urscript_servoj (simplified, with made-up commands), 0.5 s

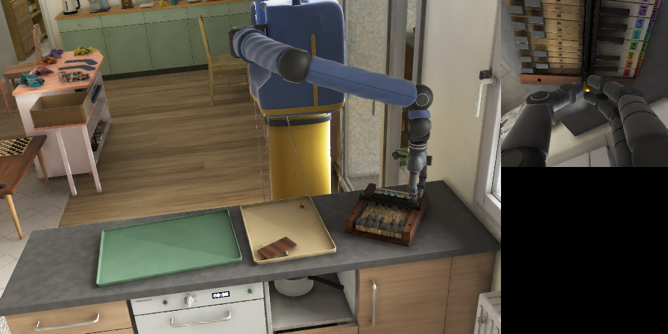R joints 96 -14 -109 71 -72 13 25, 724 335 128, -2 1 -100, -87 50 2, 2, tips 0 -13 177, 15 14 179, -15 9 177. Torso joints 860. Base. Camera 2379 -223 1131, -89 -1 -45, 3 100 -8
servoj([1.6703, -0.2376, -1.9053, 1.2328, -1.2497, 0.2236, 0.4414])
rq_move(252)
set_thumb([0.000, -0.013, 0.177])
set_index([0.015, 0.014, 0.179])
set_middle([-0.015, 0.009, 0.177])
set_torso([0.860])
set_base([0.000, 0.000, 0.0000])

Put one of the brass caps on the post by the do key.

servoj([1.6570, -0.2623, -1.9125, 1.1945, -1.2413, 0.2176, 0.4312])
rq_move(255)
set_thumb([0.000, -0.006, 0.174])
set_index([0.015, 0.006, 0.176])
set_middle([-0.015, 0.006, 0.176])
set_base([0.000, 0.000, -0.0002])
